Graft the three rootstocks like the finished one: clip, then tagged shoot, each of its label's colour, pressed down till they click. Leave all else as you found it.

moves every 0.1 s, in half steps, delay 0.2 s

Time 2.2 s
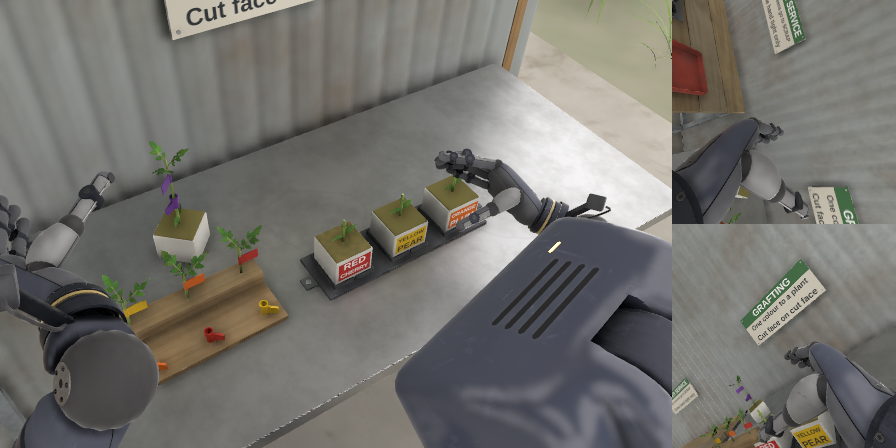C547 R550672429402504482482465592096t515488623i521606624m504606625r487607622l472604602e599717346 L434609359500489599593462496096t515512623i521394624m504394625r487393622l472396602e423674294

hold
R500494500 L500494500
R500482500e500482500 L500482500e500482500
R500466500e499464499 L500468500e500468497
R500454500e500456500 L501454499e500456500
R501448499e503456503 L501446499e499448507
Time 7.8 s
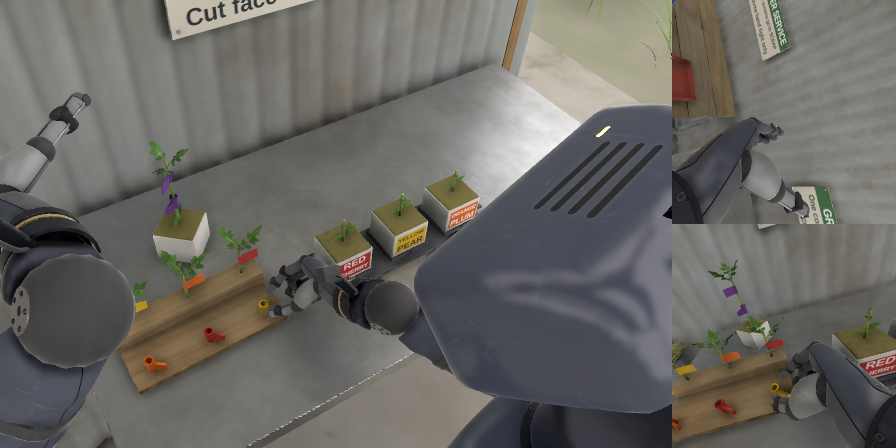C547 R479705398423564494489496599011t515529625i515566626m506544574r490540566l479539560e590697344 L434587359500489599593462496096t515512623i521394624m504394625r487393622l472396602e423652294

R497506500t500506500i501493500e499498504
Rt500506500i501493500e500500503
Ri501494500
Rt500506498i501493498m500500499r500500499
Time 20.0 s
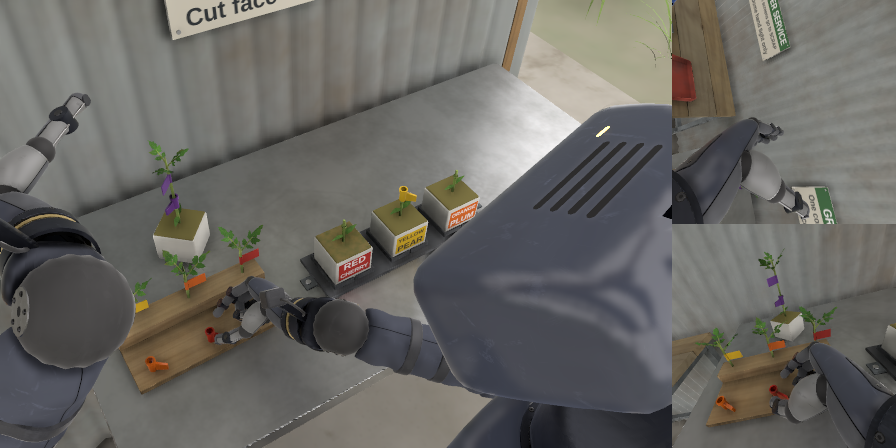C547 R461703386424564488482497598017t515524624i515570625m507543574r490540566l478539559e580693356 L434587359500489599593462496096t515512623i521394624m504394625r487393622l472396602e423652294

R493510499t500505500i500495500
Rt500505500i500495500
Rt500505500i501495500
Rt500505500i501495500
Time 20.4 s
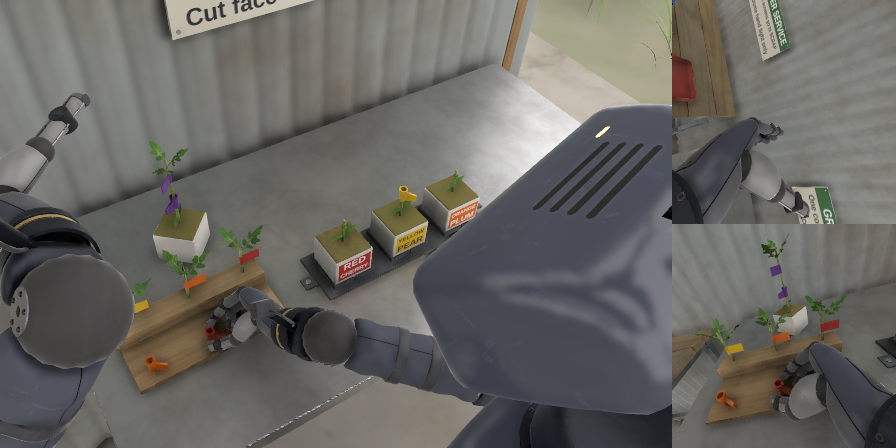C547 R458707385424564488482497598010t515529625i515564625m507543574r490540566l478539559e578694355 L434587359500489599593462496096t515512623i521394624m504394625r487393622l472396602e423652294

Rt500505500i501495500
Rt500505500i500495500
Rt500501500i500498500
Rt501506498i501494498m500500499r500500499
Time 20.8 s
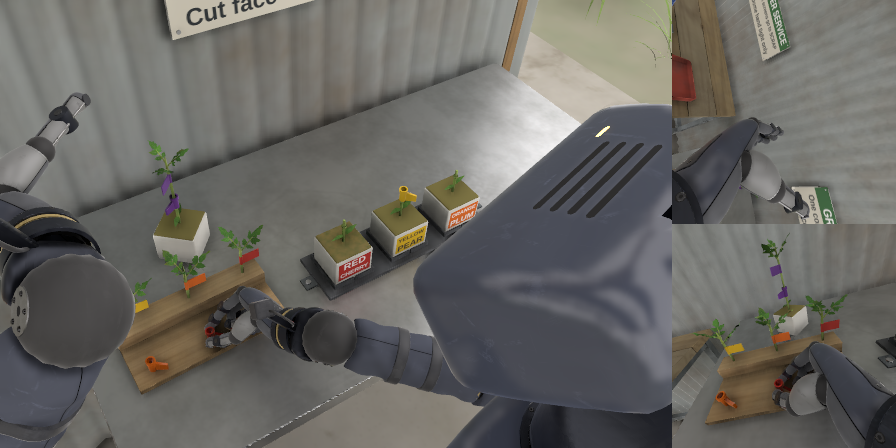C547 R458707385424564488482497598001t515534625i516558626m507543574r490540566l478539559e578694355 L434587359500489599593462496096t515512623i521394624m504394625r487393622l472396602e423652294

Rt501512495i502489495m500500497r500500497l501501498
Rt501515494i502486494l501501497
R500498500t501514495m500500497r500500497
R500486500t501514495m500500497r500500497l501500497
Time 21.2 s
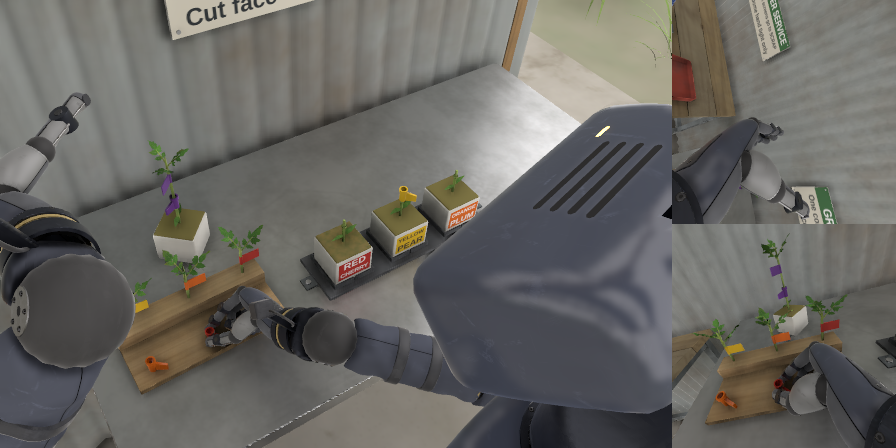C547 R458707385424564488482497598000t515536624i516557625m507543573r490540565l479539559e578694355 L434587359500489599593462496096t515512623i521394624m504394625r487393622l472396602e423652294

R503472500m500500497r500500497
R516464502m500500497r500500497l500500498
R531460503501502499500m500500497r500500497l500500498e522496514
R555454511501506499500e538496516
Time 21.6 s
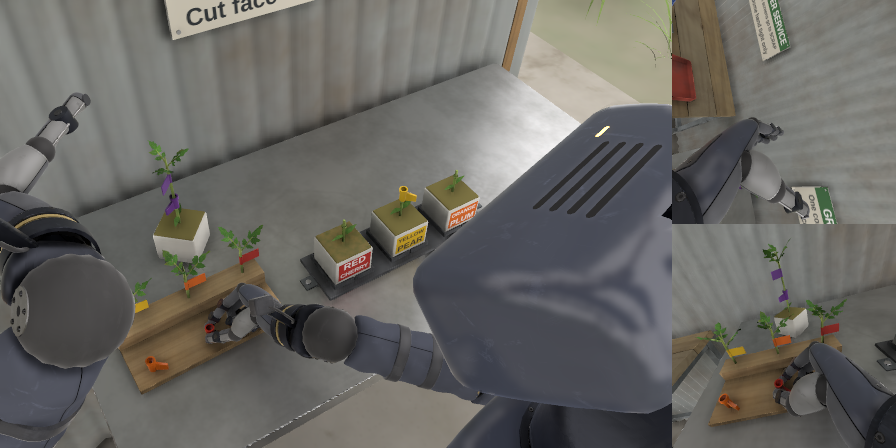C547 R459704385424564488482497598000t515536624i516556625m507543569r490540561l479539555e578693356 L434587359500489599593462496096t515512623i521394624m504394625r487393622l472396602e423652294

R572448519500508500500m500500497r500501497l500501498e552496513
R582450526500512500500e558494511
R584452535500514500500e558492511
R583454542500516500500m500501498r499501499l500501499e555490513
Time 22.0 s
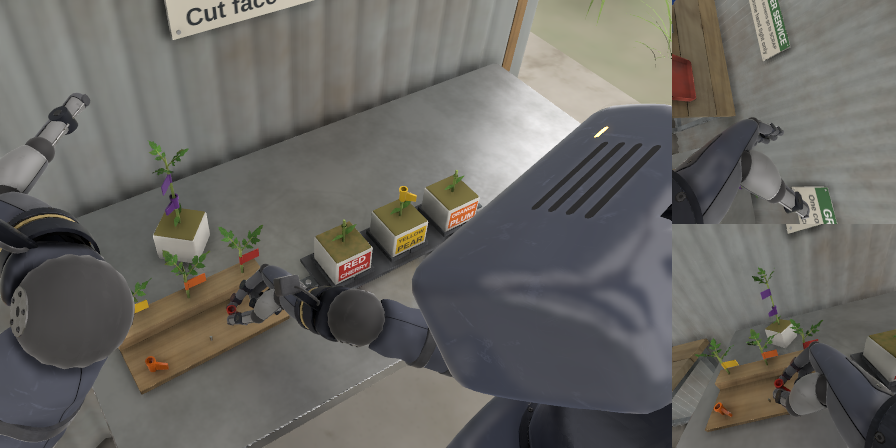C547 R469695388424564491486496599000t515536624i516556625m507544566r490540559l479540553e585693358 L434587359500489599593462496096t515512623i521394624m504394625r487393622l472396602e423652294

R580458548500516500500e551486515
R576460555500518500500e548484518
R571464562500518500500r500501499l500501499e545480520
R567468569500516500500e542478523
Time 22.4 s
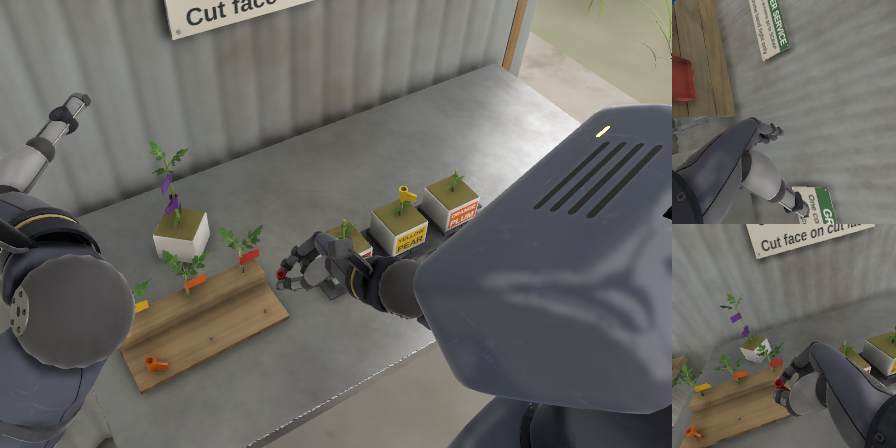C547 R489683399423564502499496600000t515536624i516556625m507545563r490542557l478541551e600689362 L434587359500489599593462496096t515512623i521394624m504394625r487393622l472396602e423652294

R561474571500514500500e541476525
R550482568500510500500
R539490563500508500500 L500500500
R526502547500506500500
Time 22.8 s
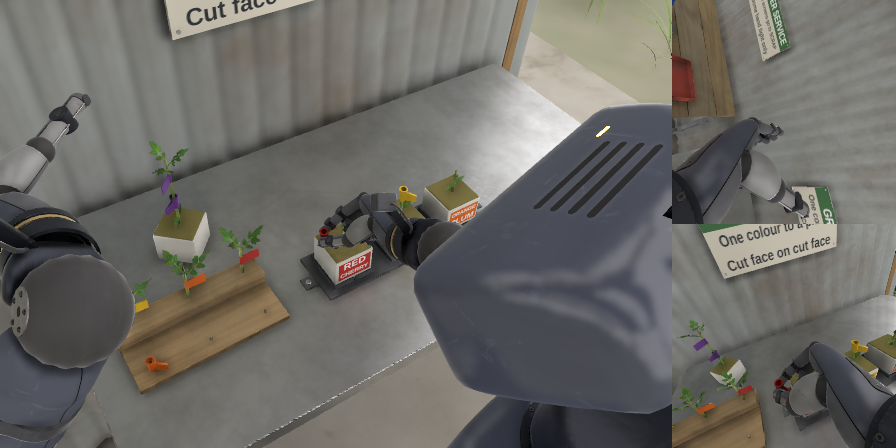C547 R502677412424564510509496600000t515536624i516556625m507545563r490542556l478542551e607685366 L434587359500489599593462496096t515512623i521394624m504394625r487393622l472396602e423652294

R517512531
R507510516
hold
hold
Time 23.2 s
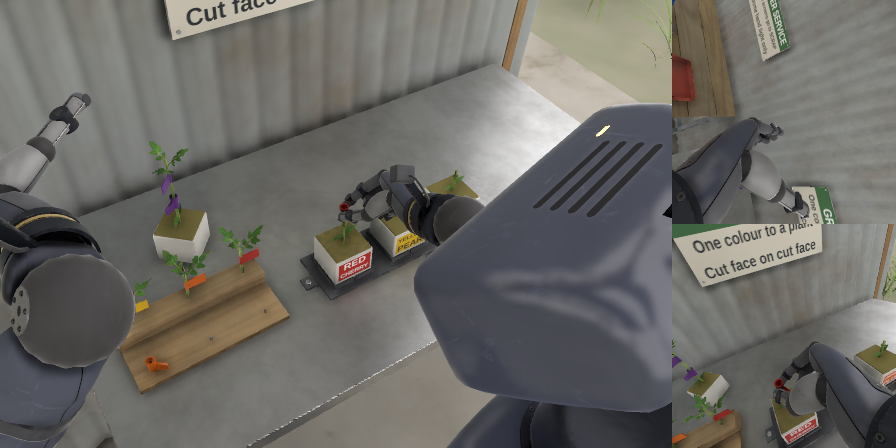C547 R509677423424564513513496599000t515536624i516556625m507545563r490542556l478542551e611682368 L434587359500489599593462496096t515512623i521394624m504394625r487393622l472396602e423652294

hold
R499504499496502501500
R499508499493502501500
R499510499
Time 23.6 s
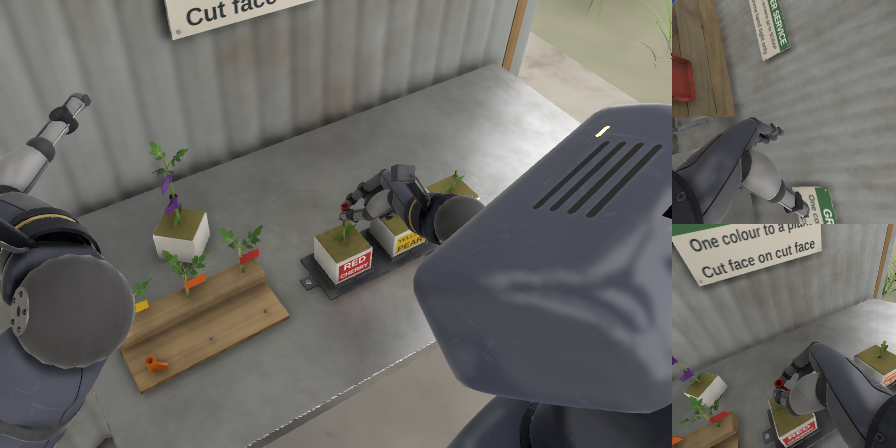C547 R509678423424564512514497599000t515536624i516556625m507545563r490542556l478542551e611682368 L434587359500489599593462496096t515512623i521394624m504394625r487393622l472396602e423652294

R499510499
R501512499
R501514499
R500514500
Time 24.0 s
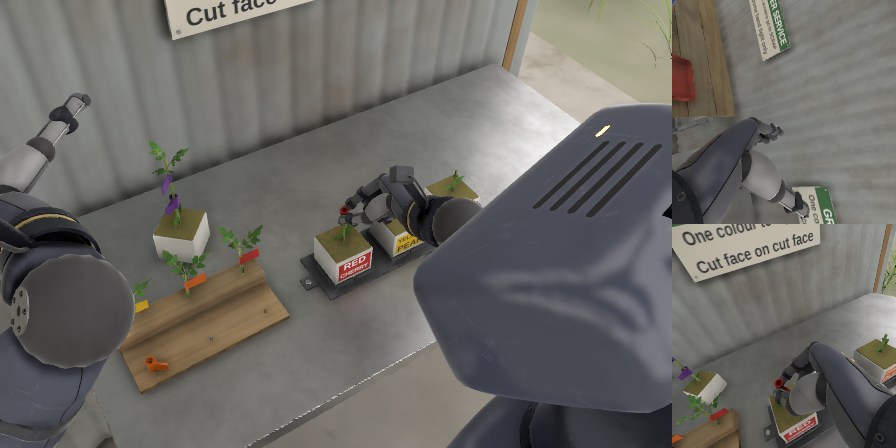C547 R509680423424564511514499599000t515536624i516556625m507545563r490542556l478542551e611683367 L434587359500489599593462496096t515512623i521394624m504394625r487393622l472396602e423652294

R499514499
hold
hold
hold
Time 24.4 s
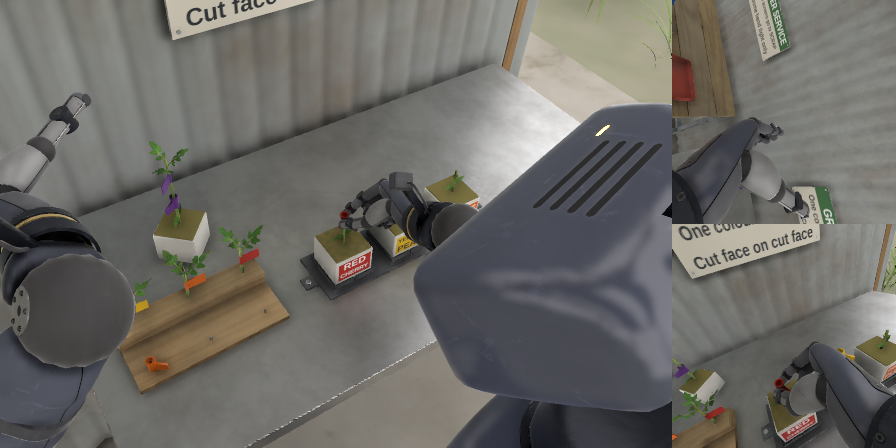C547 R509683423424564511514499599000t515537624i516557625m507545563r490542556l478542551e612684366 L434587359500489599593462496096t515512623i521394624m504394625r487393622l472396602e423652294

Rt501506498i501493498
R499500499t500499500i500499500
R499500499501502501500t500498500i500501500
R499498499t500497500i500502500
R500486500500500500500t500496500i500503499
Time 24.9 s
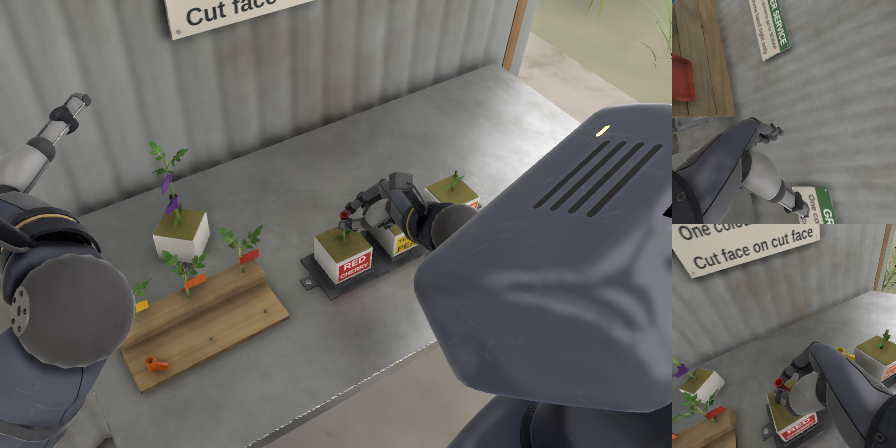C547 R509683423424564512514499599001t515536624i516558626m507545563r490542556l478542551e612684366 L434587359500489599593462496096t515512623i521394624m504394625r487393622l472396602e423652294

R500472500t500495500i499506499m500500502r500499502l500499501e498490518
R500466500t500495501m500499505r500497503l501497503e498488521
R500470500i499504500m500499504r500498506l500499504
R500480492m499499507r500499504l500499503
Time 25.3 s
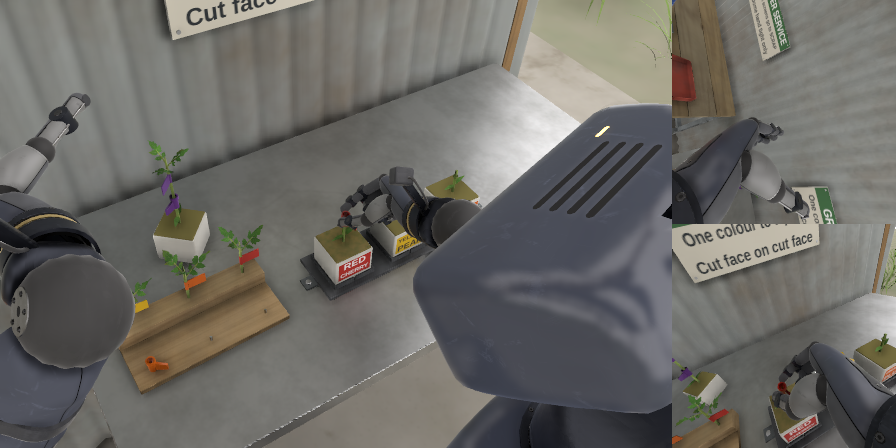C547 R508678423424564512515499599008t515531624i515564625m507544565r490541558l478541552e611683368 L434587359500489599593462496096t515512623i521394624m504394625r487393622l472396602e423652294

R497492483i500500501r500500503l501499506
R496502479m500500505r500500502
R497508480r500500502
R499506487m500500502r500500502
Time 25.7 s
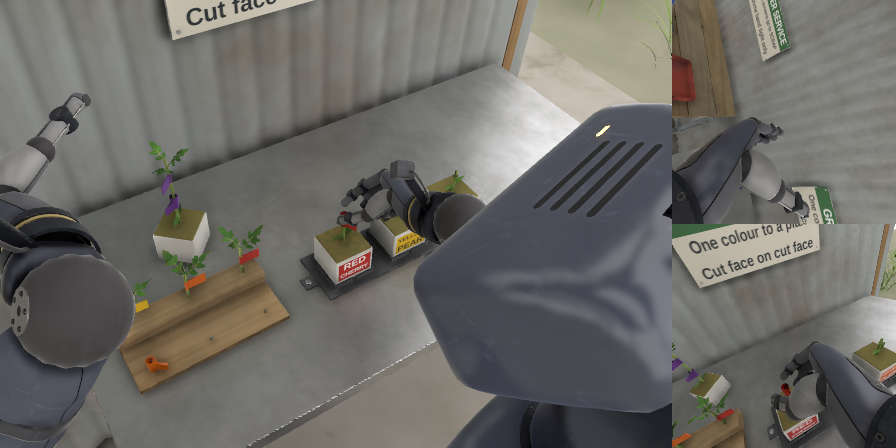C547 R508676421424564512515499599011t515529625i515566625m506543571r490540562l479539557e610682368 L434587359500489599593462496096t515512623i521394624m504394625r487393622l472396602e423652294

Rr500500502
Rr500500502
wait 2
R503504500
R504510501r500500501
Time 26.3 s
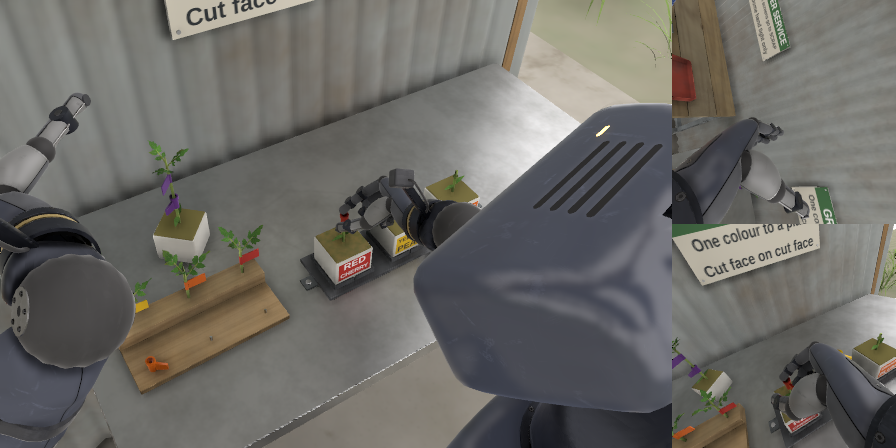C547 R508677418424564512515499599011t515529625i515565626m506543574r490540565l479539559e610684367 L434587359500489599593462496096t515512623i521394624m504394625r487393622l472396602e423652294

R501512501500498500500
R501512501
R500512500
R499516501
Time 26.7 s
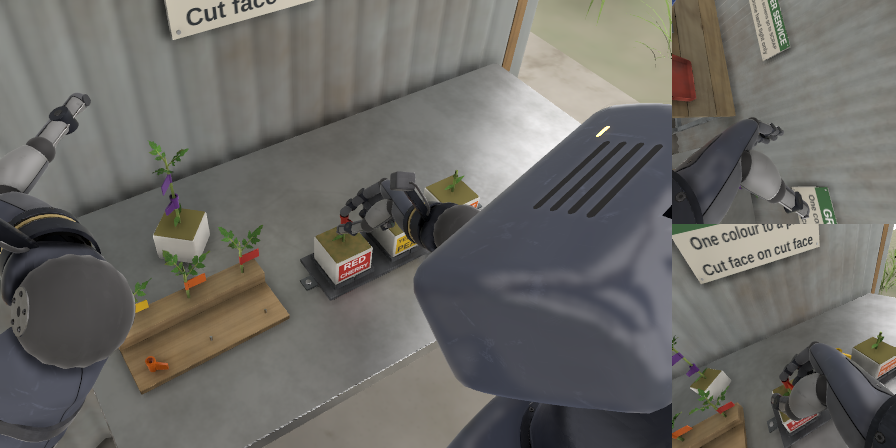C547 R508678419424564512514499599010t515529625i515565626m506543574r490540566l479539559e611684366 L434587359500489599593462496096t515512623i521394624m504394625r487393622l472396602e423652294

R499518501i499502500
R497522500
R496526501
R496530501i498504500
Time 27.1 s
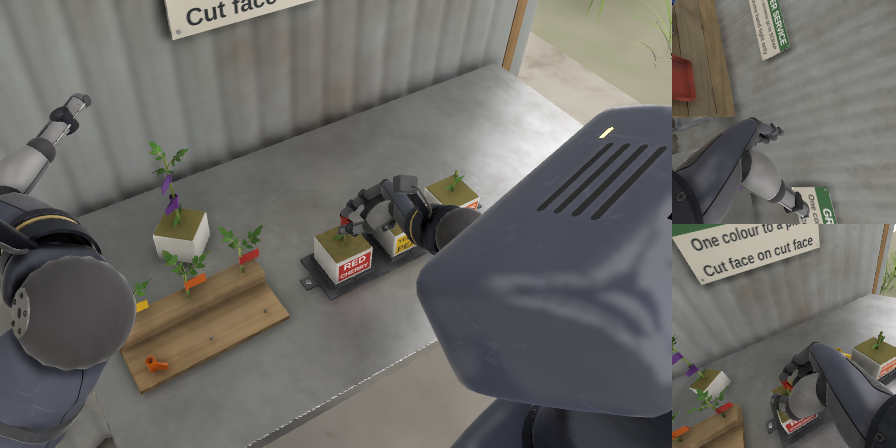C547 R509679419423563512514497599010t515529625i516563625m506543574r490540566l479539559e612684365 L435587358500489599593462496096t515512623i521394624m504394625r487393622l472396602e423652294

R496534501
R496538501493500496500i497505501
R497536500i496506502
hold
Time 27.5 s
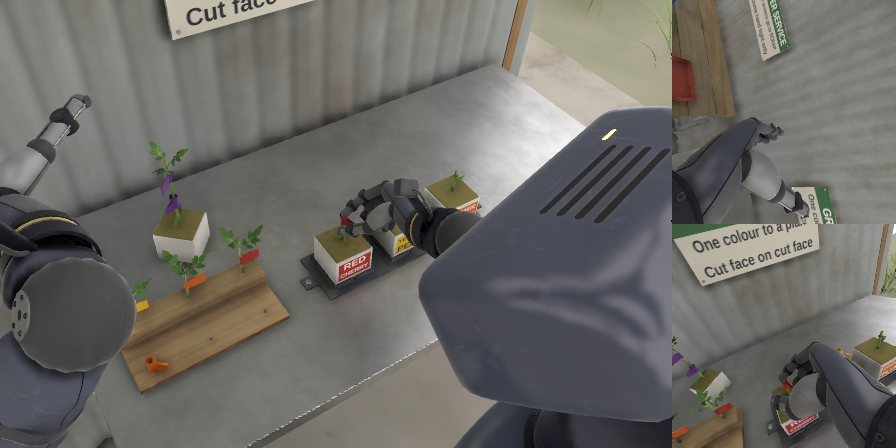C547 R509679419423562513514496599009t515529625i517562624m506543574r490540566l479539559e612684364 L435587358500489599593462496096t515512623i521394624m504394625r487393622l472396602e423652294

Ri495507502
R496536501i495508502
R494532500t500497500i494512502
R492502491t500491500i493520501e487498513
R483470480i493522501e471498525
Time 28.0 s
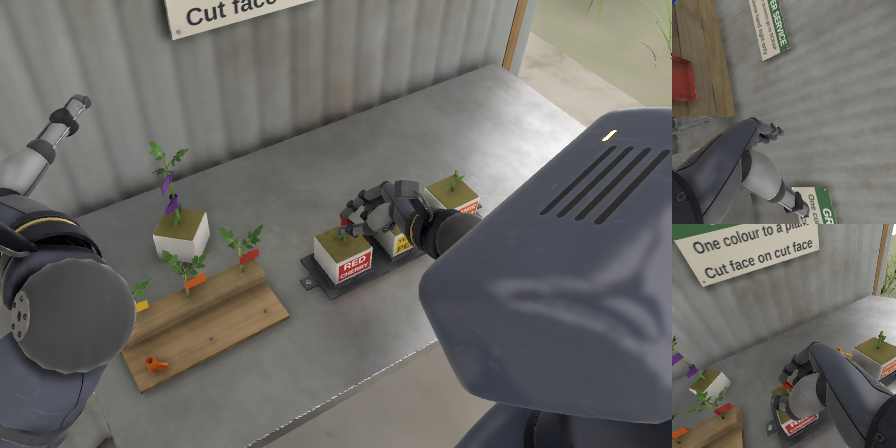C547 R509680419422562514514496599009t515529625i517562624m506543574r490540566l479539559e612684364 L435587358500489599593462496096t515512623i521394624m504394625r487393622l472396602e423652294

R462470461496498499500i495519500e455508514
R443488438499494499500i498506499e445520495
R433508426500492500500i501493499e442524481
R430518426500490500500i502490500
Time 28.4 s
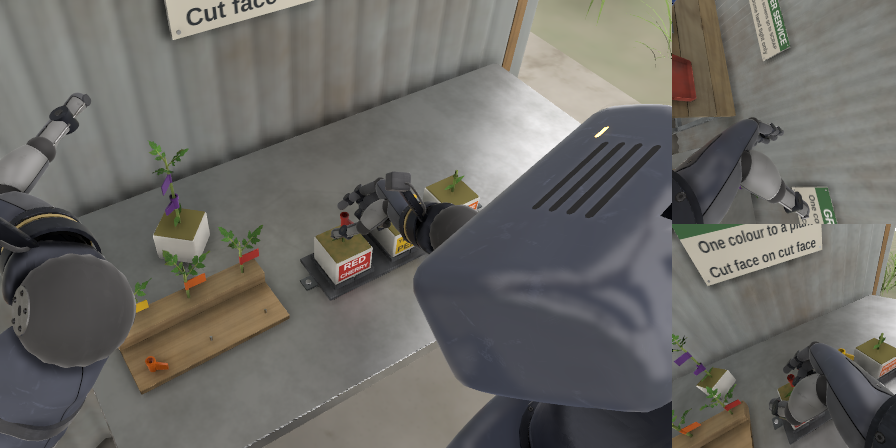C547 R505676415424564511513499599028t515520625i513583626m506543574r490540566l479539559e607685367 L434587359500490599593462496096t515512623i521394624m504394625r487393622l472396602e423652294

R427526431501488499500i502492500
R426528438501486499500
R423530441501488501500i501498500e448514478
R421532442501488501500e448510481
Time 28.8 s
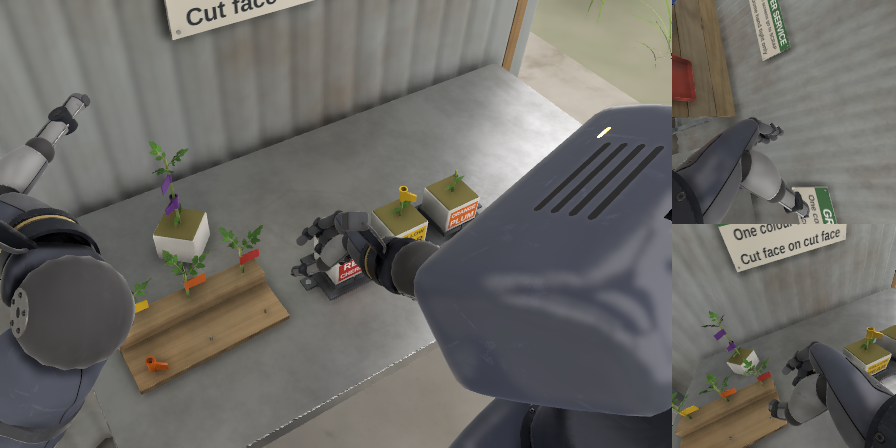C547 R488680397424564505505498600025t515519625i514576626m506543574r490540566l479539559e591691360 L434587359500489599593462496096t515512623i521394624m504394625r487393622l472396602e423652294

R420532447503488500500e446508482
R420534450500488500500e448498504
R419536454500490500500e446492508
R417536458500490500500e442496495
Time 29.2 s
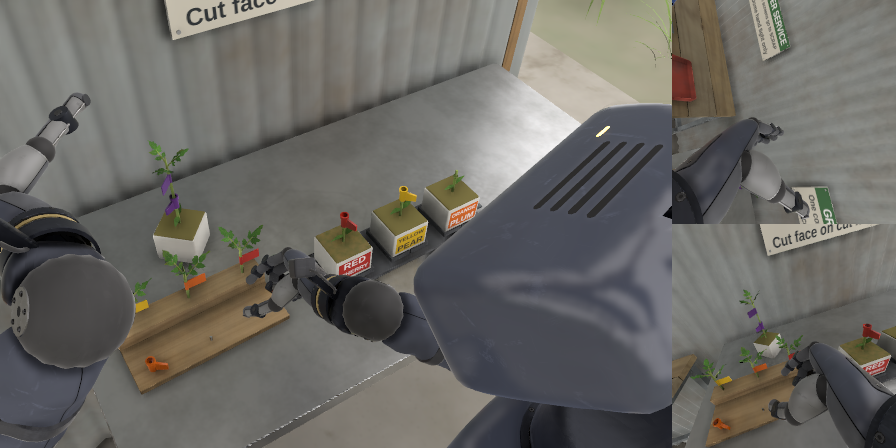C547 R470687385423564499496496600024t515520625i515574626m506543574r490540566l479539559e580692358 L434587359500489599593462496096t515512623i521394624m504394625r487393622l472396602e423652294

R423534464e442498481
R431532469500496500500e445498478
R445528478e456498481
R461524485e469498485
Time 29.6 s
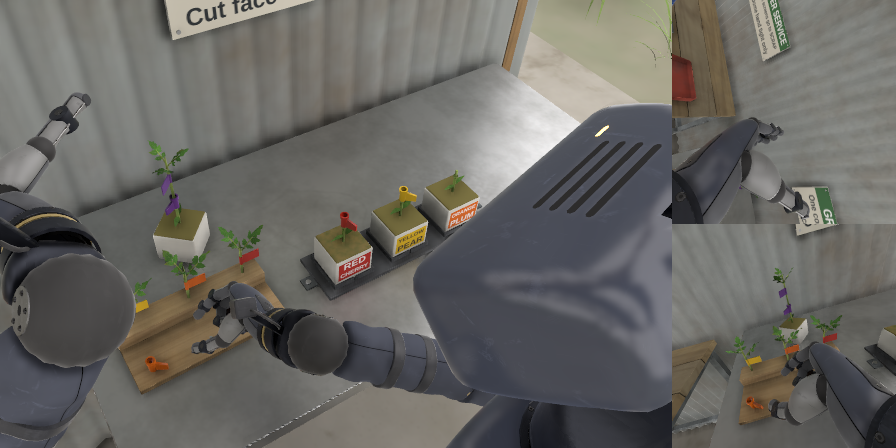C547 R454694377424564495490497599024t515520625i515574626m506543574r490540566l479539559e570692356 L434587359500489599593462496096t515512623i521394624m504394625r487393622l472396602e423652294

R479512493
hold
hold
R501500501
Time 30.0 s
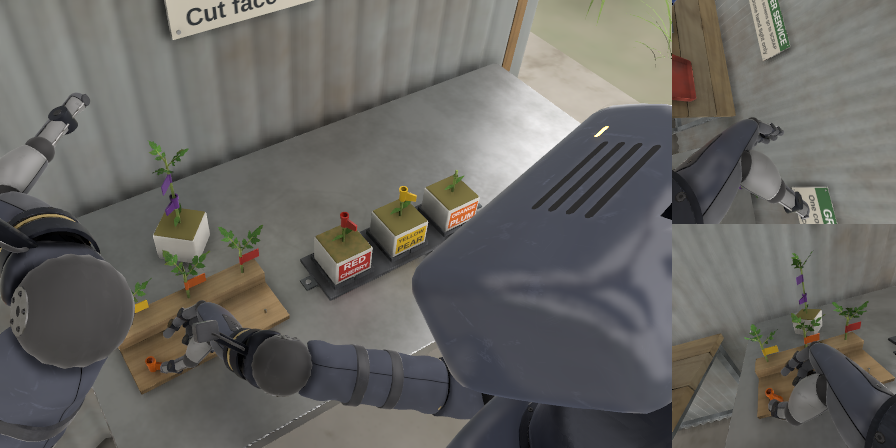C547 R445699373424564494489497599024t515520625i515574626m506543574r490540566l479539559e562691353 L434587359500489599593462496096t515512623i521394624m504394625r487393622l472396602e423652294

R499502501t501504500i500496500
R492512500t501506500i500494500
R482524498501502501500t500506500
R477530497t500505500i500494500e484494504
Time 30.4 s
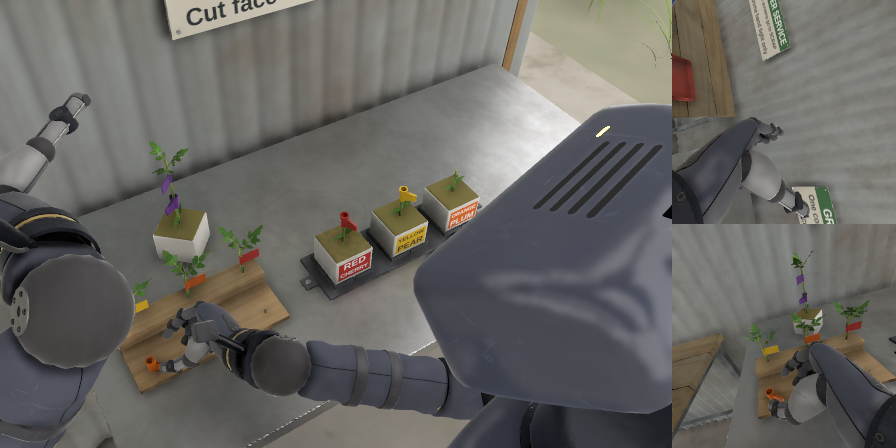C547 R445699373424564494489497599022t515521625i515573626m506543574r490540566l479539559e562691353 L434587359500489599593462496096t515512623i521394624m504394625r487393622l472396602e423652294

R477532497t500505500i500494500e483488520
R482528498t500505500i500494500e486488520
R486522500t500505500i500494500e487490513
R493510499t499505500i500494500e493494507
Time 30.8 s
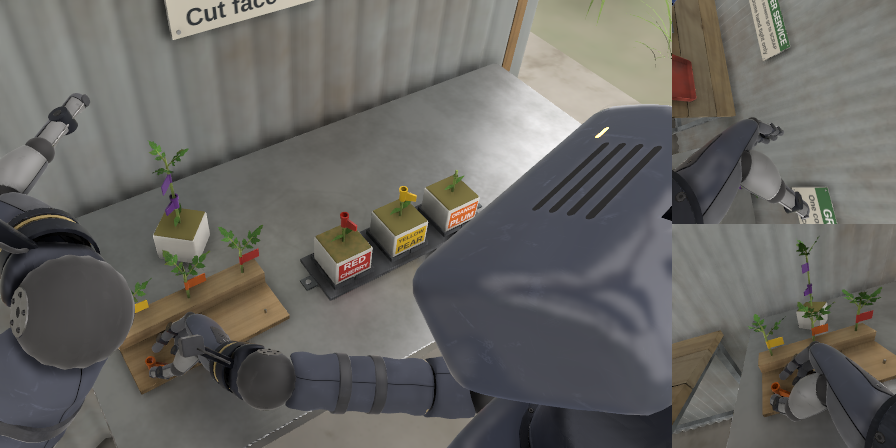C547 R440706372423564495491496599010t515529625i515565626m506543574r490540566l479539559e559689355 L434587359500489599593462496096t515512623i521394624m504394625r487393622l472396602e423652294

R499502499t500505500i501494500
Rt500506500i501493500
Rt500506500i501493500
Rt500503499i500496499
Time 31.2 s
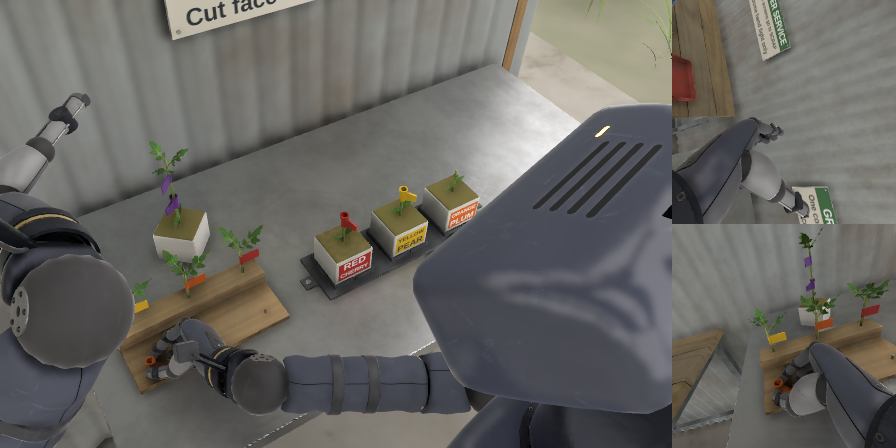C547 R438708372423564495490496599002t515534625i516558626m506543574r490540566l479539559e558689356 L434587359500489599593462496096t515512623i521394624m504394625r487393622l472396602e423652294

Rt500508497i501491496m500500499r500501498l500500499
Rt501513495i502486494m500500497r500500497l500500497
Rt502517494i503486493l501500497
Rt502518494i503485494m500500497r500500497
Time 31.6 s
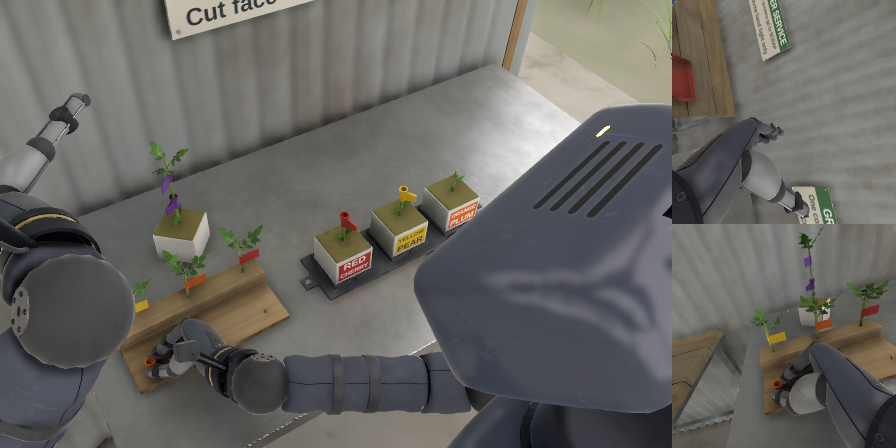C547 R439708372423564495490496599000t515534625i516555626m506543573r490540565l479539559e558689356 L434587359500489599593462496096t515512623i521394624m504394625r487393622l472396602e423652294

Rm500500497r500500497l501501497
R500498500t501516495m500500497
R500486500m500500497r500500497
R501474501m500500497r500500497l500500498
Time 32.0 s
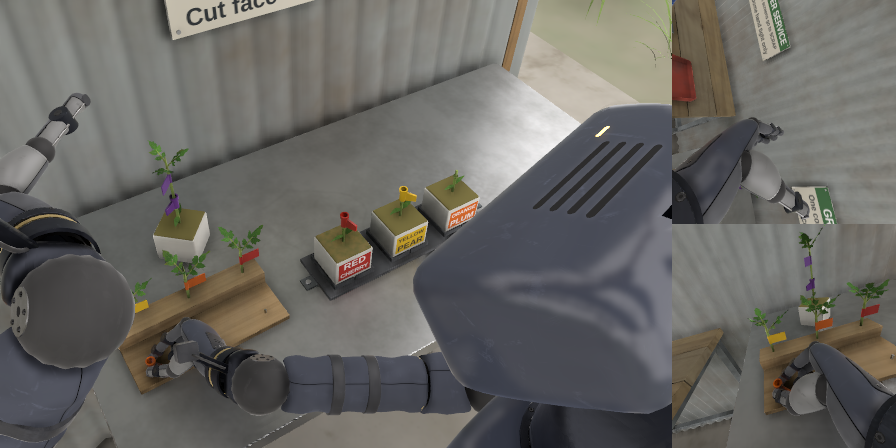C547 R439708372423564495490496599000t515536624i517556626m506543569r490540562l479539555e558689356 L434587359500489599593462496096t515512623i521394624m504394625r487393622l472396602e423652294

R517468503
R540470506t503516495m500500497r500501497l500500498
R568474515e555508522
R586474522500502500500e573508526
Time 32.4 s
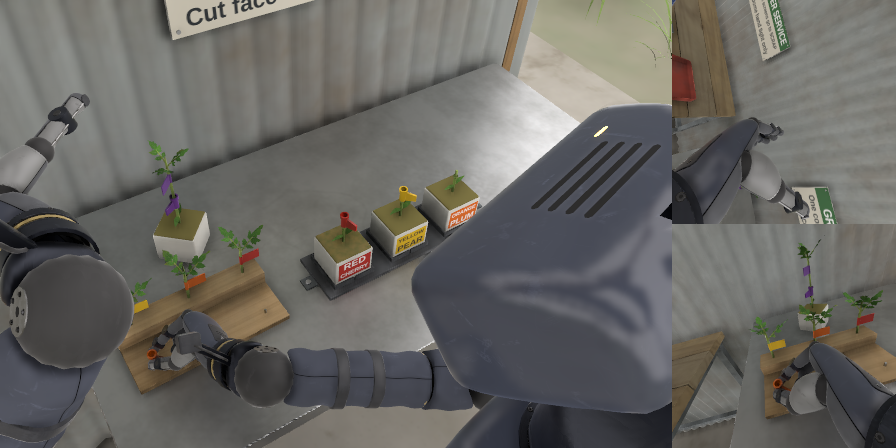C547 R441702373423564495490496599000t514536624i517556626m506543566r490540559l479540553e559689356 L434587359500489599593462496096t515512623i521394624m504394625r487393622l472396602e423652294

R596474527500506500500m500501498r499501499l500501499e582506524
R597472531500508500500e583502519
R597472534500508500500e583498519
R594474536500508500500m500501499r500502499l500501500e582492518
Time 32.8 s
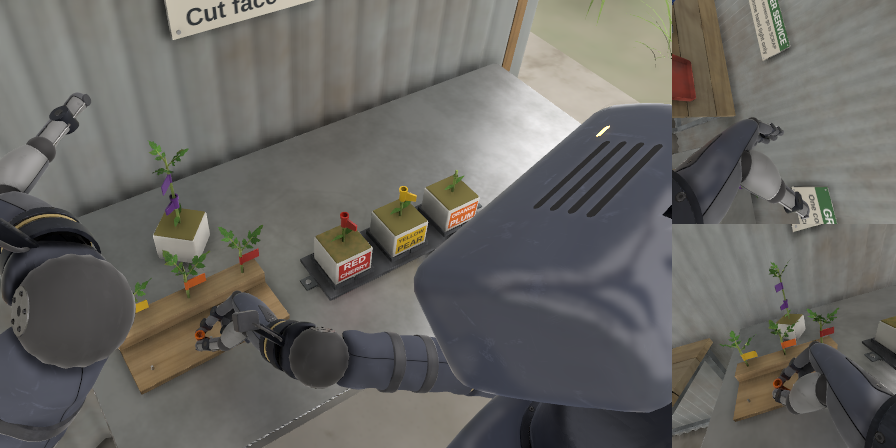C547 R460696378423564498493496600000t515536625i517556626m506544563r490541557l479540551e573690361 L434587359500489599593462496096t515512623i521394624m504394625r487393622l472396602e423652294

R594474539500510500500e582488518
R593472544500510500500e580482517
R591474545500512500500e580478517
R589472548500512500500e578472516
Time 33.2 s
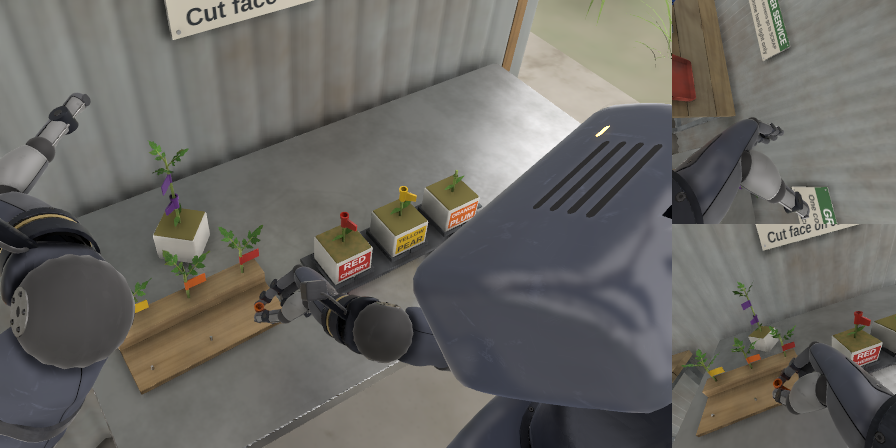C547 R481690386423564503500496600000t515536625i517556626m506545562r490543556l478541551e591689365 L434587359500489599593462496096t515512623i521394624m504394625r487393622l472396602e423652294

R587472549500512500500e578466516
R587472552500512500500e579460515
R586472556500512500500e579454515
R584474558500512500500e576448512
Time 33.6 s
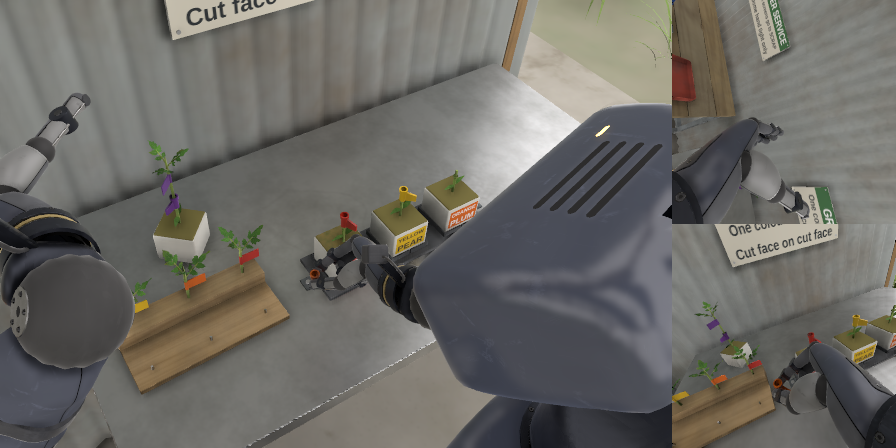C547 R500684397424564510509496600000t515536625i517556626m506545562r490543556l478542551e609683369 L434587359500489599593462496096t515512623i521394624m504394625r487393622l472396602e423652294

R580472559500512500500e573442512
R578472560500514500500e571434512
R578474563500514500500
R577474567500512500500
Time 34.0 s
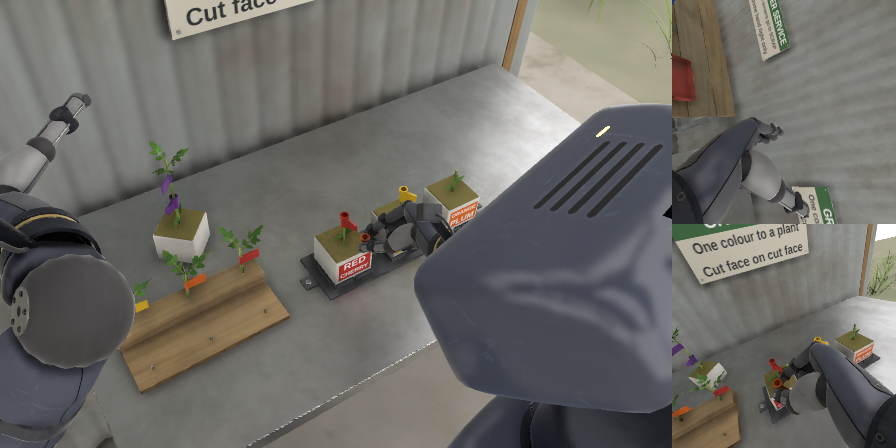C547 R519678410425564516518496598000t515536625i517556626m506545562r490543556l478542551e626671372 L434587359500489599593462496096t515512623i521394624m504394625r487393622l472396602e423652294

R574474570501512499500
R573476572501512499500t504515495e556412506
R573480574500510500500
R570484577500510500500
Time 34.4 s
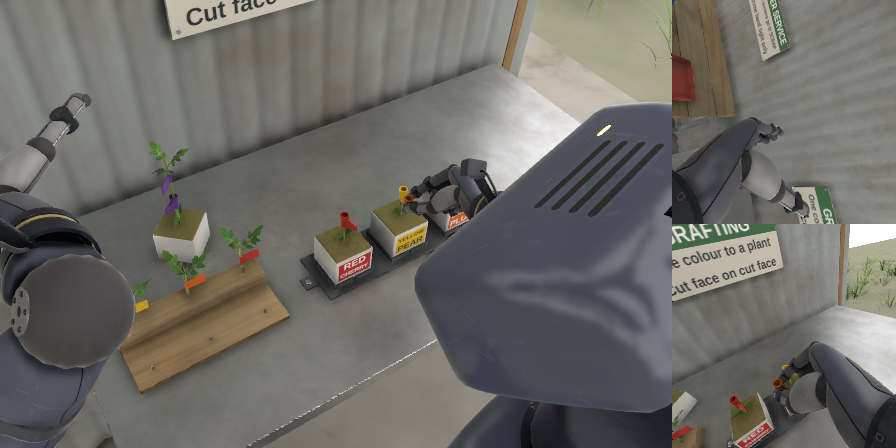C547 R537672427427564524528495596000t516536625i517556626m506545562r490543556l478542551e644650374 L434587359500489599593462496096t515512623i521394624m504394625r487393622l472396602e423652294

R566490579500510500500
R561498580500508500500
R553514571500506500500
R539530557t501516494
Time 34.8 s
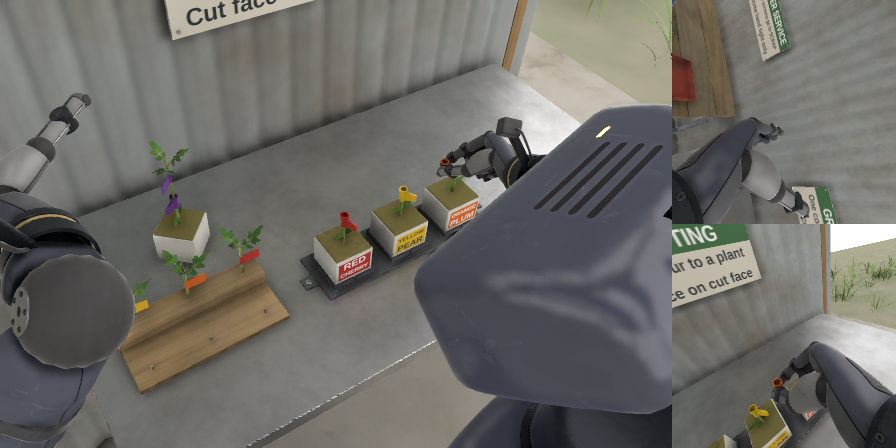C547 R550670442428564528534496594000t517536625i517556626m506545562r490543556l478542551e649636374 L434587359500489599593462496096t515512623i521394624m504394625r487393622l472396602e423652294

R524536536e496518499
R511534517e494524497
R503522503e499518496
R500508500
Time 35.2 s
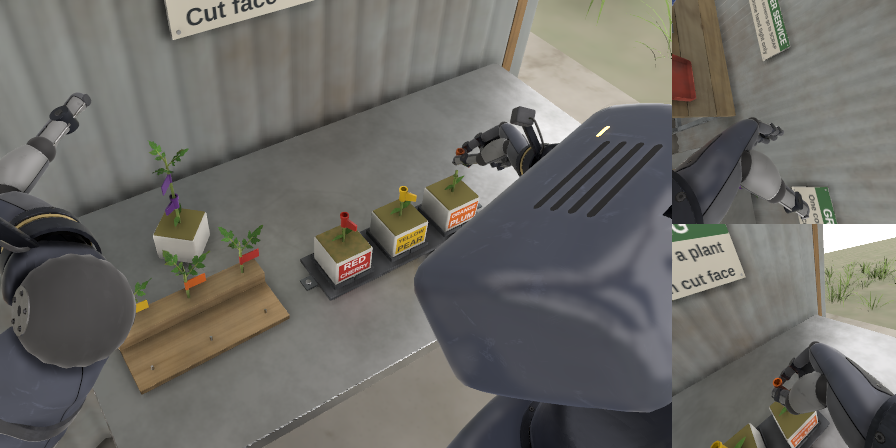C547 R558676453429564530535496594000t517536625i517556626m506545562r490543556l478542551e650634373 L434587359500489599593462496096t515512623i521394624m504394625r487393622l472396602e423652294

hold
hold
R500506497506502497500
R499510496510502496500
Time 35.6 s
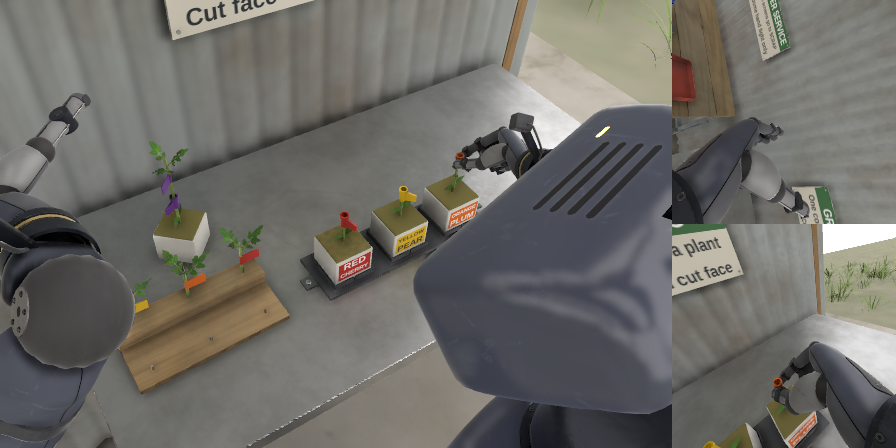C547 R558678454429564530535496593000t517536625i517556626m506545562r490543556l478542551e650636373 L434587359500489599593462496096t515512623i521394624m504394625r487393622l472396602e423652294

R499512496
R500512497
R500512500
R500512500t500515495
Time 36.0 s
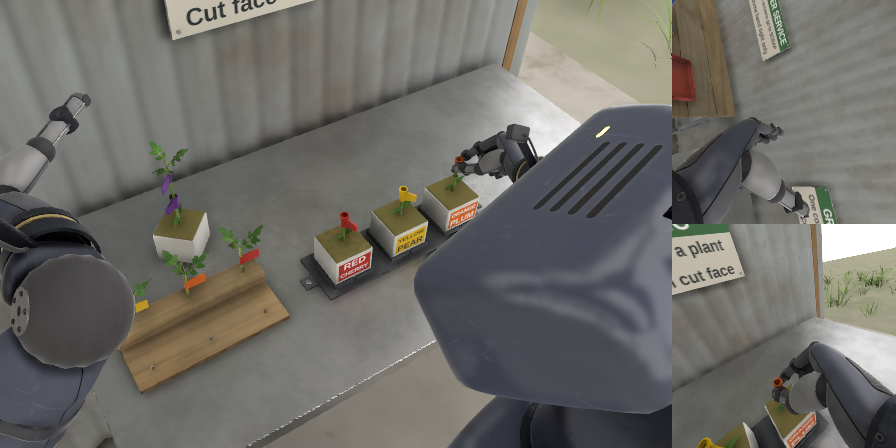C547 R558680453431564533536491593000t517536625i517556626m506545562r490543556l478542551e649641372 L434587359500489599593462496096t515512623i521394624m504394625r487393622l472396602e423652294

R500512500
R500514500
hold
hold
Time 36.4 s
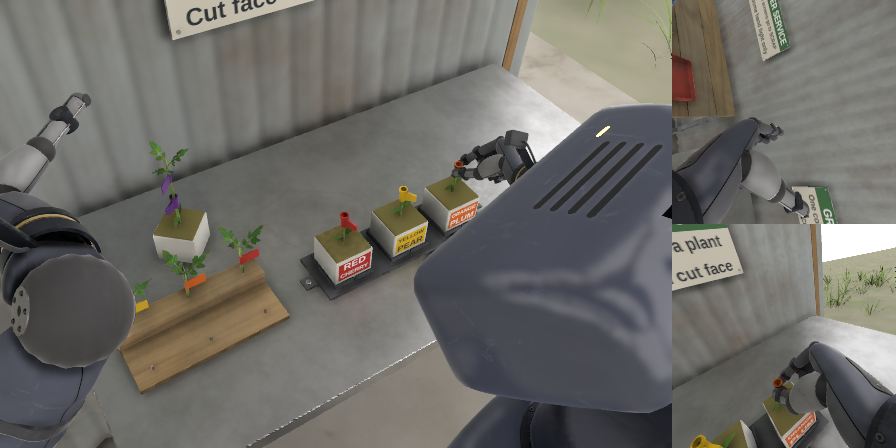C547 R558683453431564533536491593000t516537624i517556626m506545562r490543556l478542551e649642371 L434587359500489599593462496096t515512623i521394624m504394625r487393622l472396602e423652294

R500502497
hold
Rt501511496i501487495
R500500500t500504499i500495499
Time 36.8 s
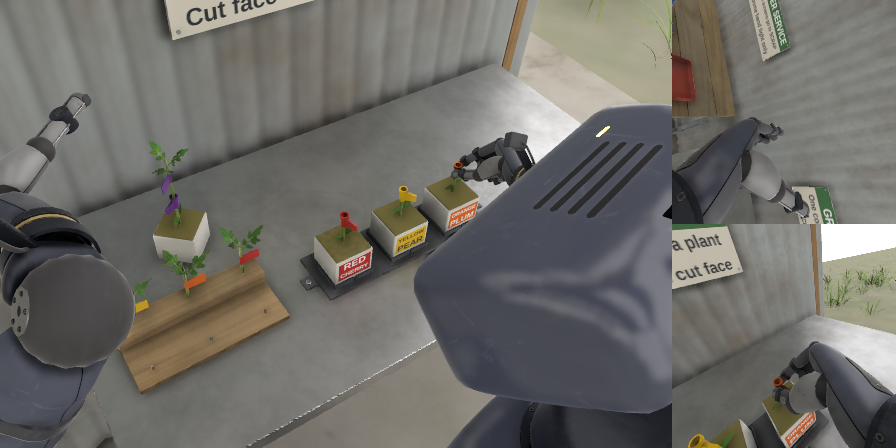C547 R558683453430564533536491593000t516537624i517557626m506545562r490543556l478542551e649643371 L434587359500489599593462496096t515512623i521394624m504394625r487393622l472396602e423652294

Rt500499500i500501500
R500498500501502499500t500497500i501502500
R500496500t500496500i501503500
R500486500500500500500t500496500i500503500
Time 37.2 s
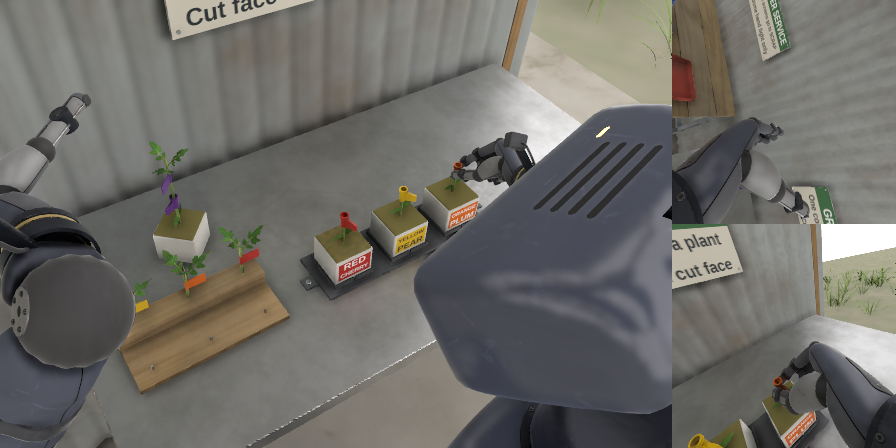C547 R558683453431564533536491593001t517536625i517559627m506545562r490543556l478542551e649643371 L434587359500489599593462496096t515512623i521394624m504394625r487393622l472396602e423652294

R500474500t499494500i498507499m500499505r500498504l500499501
R499468499i498505499m500498507l501498505
R499468499m500499508r500498507l500499504e506468509
R496480493r500500504l500499503
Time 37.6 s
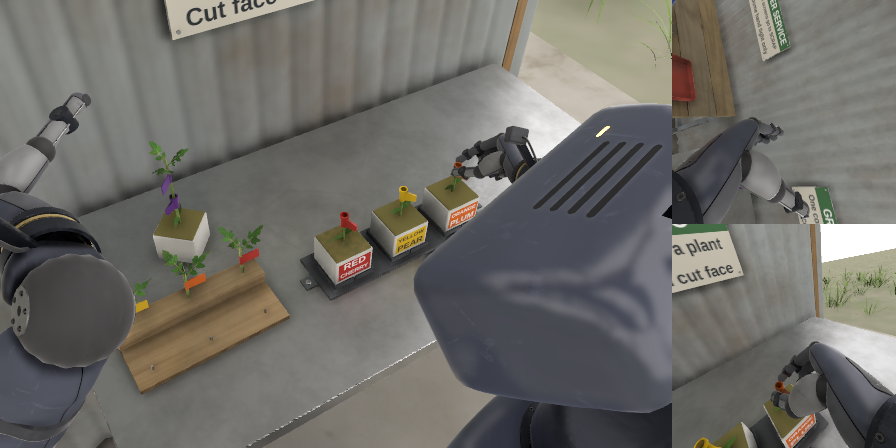C547 R558679453431564534537491593010t516530625i516565626m506544566r490541559l478540553e649640372 L434587359500489599593462496096t515512623i521394624m504394625r487393622l472396602e423652294

R493492484m500501504r500500504l500500502
R492502480m500500502r500500502
R492508483t499500500m500500502r500500502l500500502
R494506489m500500502r500500502
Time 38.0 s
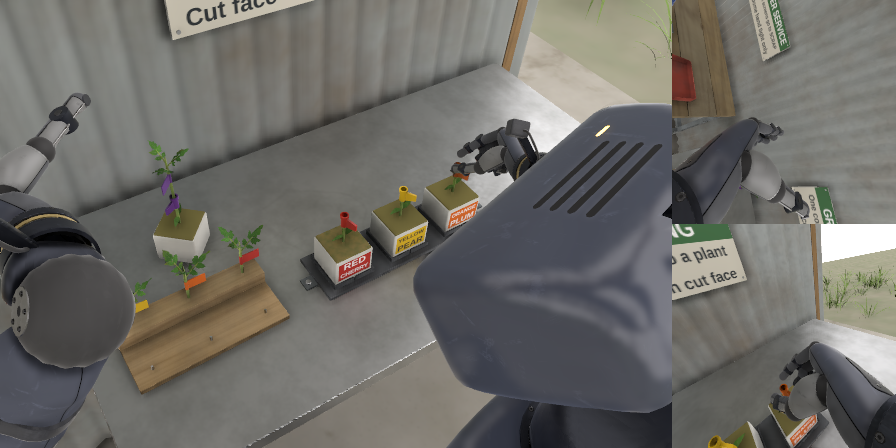C547 R557676451431564534537491593011t516529624i516566626m506544572r490541563l478540556e650637372 L434587359500489599593462496096t515512623i521394624m504394625r487393622l472396602e423652294

Rl500500502
R500500500r500499501
Rl501500501
Rl501500501
R499504499
